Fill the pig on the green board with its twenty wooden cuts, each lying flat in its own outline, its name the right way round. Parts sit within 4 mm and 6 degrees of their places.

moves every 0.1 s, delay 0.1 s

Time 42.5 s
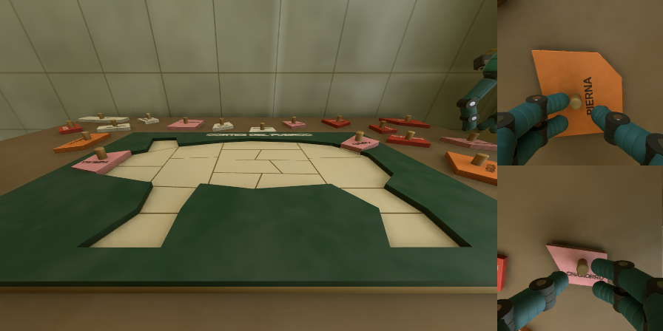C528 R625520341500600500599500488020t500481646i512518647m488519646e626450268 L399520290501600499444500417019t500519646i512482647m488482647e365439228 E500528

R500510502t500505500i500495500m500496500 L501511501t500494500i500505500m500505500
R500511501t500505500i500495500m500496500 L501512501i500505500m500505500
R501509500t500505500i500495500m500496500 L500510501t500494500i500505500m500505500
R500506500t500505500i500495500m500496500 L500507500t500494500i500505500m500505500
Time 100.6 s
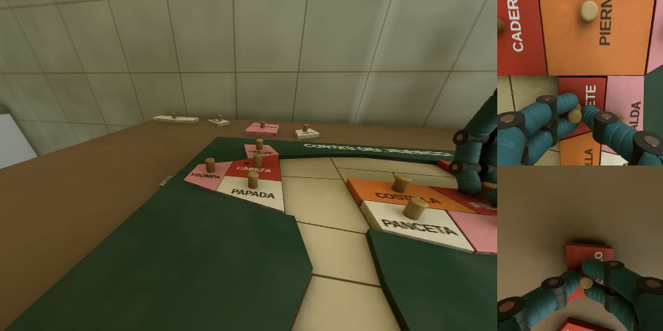C528 R648523330500600500598500479002t500491645i512510646m488511646e631451259 L563523286500600499477499403001t500509646i512490647m488491647e489459287 E500528

R484476507500495500500 Lt500510500i500492500m500492500
R473481512500492500500 Li500493501m500492501
R464486515500490500500 L500498500
R456492518500488500500 L500487500i500499500m500498500
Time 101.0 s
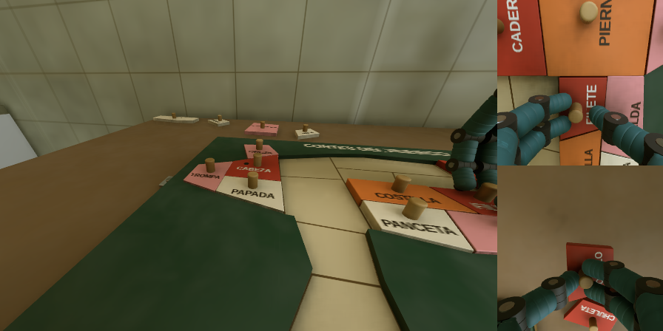C528 R641512333500600500599500485002t500491645i512510646m488511646e630448260 L563524286500600499477499403017t500518645i512483646m488484646e489459287 E500528

R451497520500486501500 L500475500
R453501520500486501500 L499473500
R459503517500488500500 L499478500
R467503514500491500500e488499516 L500488501501500500500
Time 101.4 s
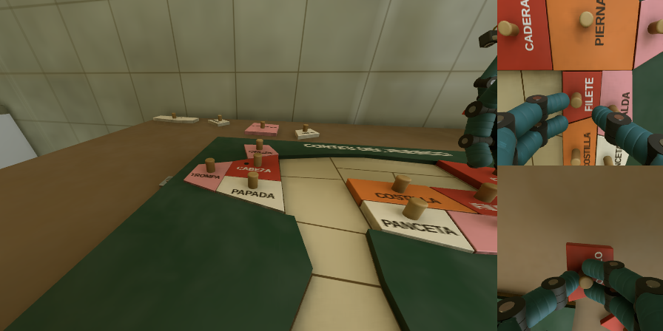C528 R621510342500600500600500505002t500491645i512510646m488511646e626449268 L563515286500600499477499403020t500519645i512482647m488482647e489455287 E500528

R476502510500494501500
R486501506500496501500 L500500500
R493501503
R497500501500499500500
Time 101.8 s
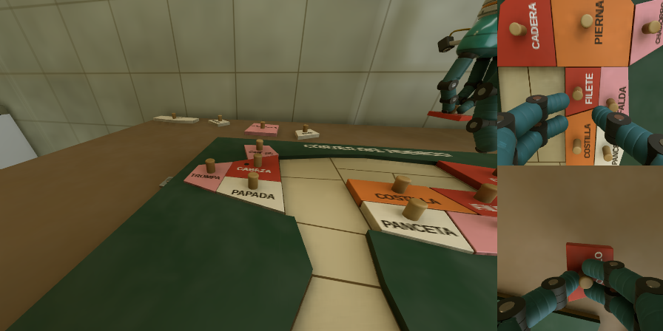C528 R610511346499600500599501516002t500491645i512510646m488511646e622449273 L563512287500600500477500403020t500519645i512482647m488482646e489453287 E500528

hold
hold
hold
B499500497
B498502489
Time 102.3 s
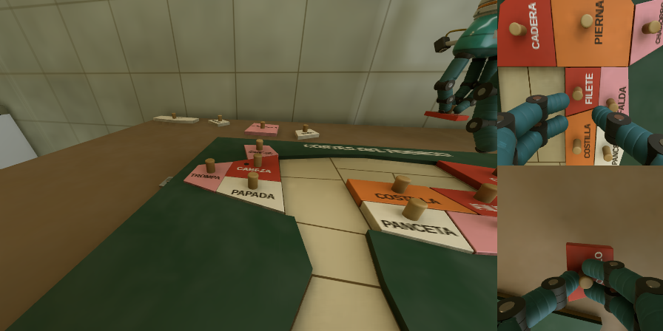C528 R609511346499600500599501517002t500491645i512510646m488511646e621449273 L563512287500600500477500403020t500519645i512482647m488482646e489453287 E500528

B496505477
B494508465
B493510454
B491512444
